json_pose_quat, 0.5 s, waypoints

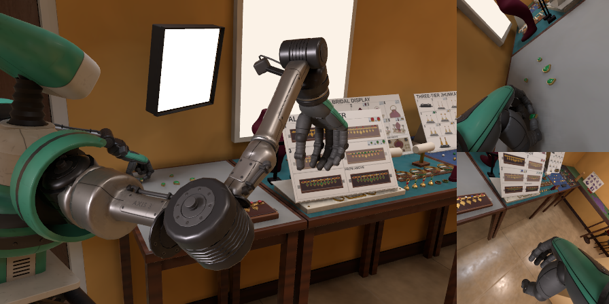R 420 -442 338, -19 0 -98, 98 0 -19, 36, tips 15 21 124, 21 72 125, 4 72 125, -12 73 122, -27 75 109. L 562 394 5, 7 -1 -100, -98 16 -7, 2, tips 18 -33 106, 19 -57 108, 6 -43 71, -10 -40 63, -21 -39 57. Base. Camera -219 -862 600, 67 67 -31, 71 -70 2
{"right": {"position": [0.420, -0.442, 0.338], "rotation": [0.066, -0.702, -0.706, 0.067], "gripper": 0.036, "thumb": [0.015, 0.021, 0.124], "index": [0.021, 0.072, 0.125], "middle": [0.004, 0.072, 0.125], "ring": [-0.012, 0.073, 0.122], "little": [-0.027, 0.075, 0.109]}, "left": {"position": [0.562, 0.394, 0.005], "rotation": [0.022, -0.647, 0.762, -0.024], "gripper": 0.002, "thumb": [0.018, -0.033, 0.106], "index": [0.019, -0.057, 0.108], "middle": [0.006, -0.043, 0.071], "ring": [-0.010, -0.040, 0.063], "little": [-0.021, -0.039, 0.057]}, "base": [0.000, 0.000, 0.000]}

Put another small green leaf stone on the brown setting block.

{"right": {"position": [0.419, -0.442, 0.338], "rotation": [0.063, -0.703, -0.706, 0.066], "gripper": 0.037, "thumb": [0.015, 0.020, 0.124], "index": [0.021, 0.073, 0.125]}, "left": {"position": [0.578, 0.314, 0.019], "rotation": [0.025, -0.651, 0.758, -0.027], "gripper": 0.000, "thumb": [0.018, -0.035, 0.105], "index": [0.019, -0.054, 0.107], "middle": [0.006, -0.043, 0.067], "ring": [-0.010, -0.041, 0.060], "little": [-0.021, -0.040, 0.054]}, "base": [0.000, 0.000, -0.001]}
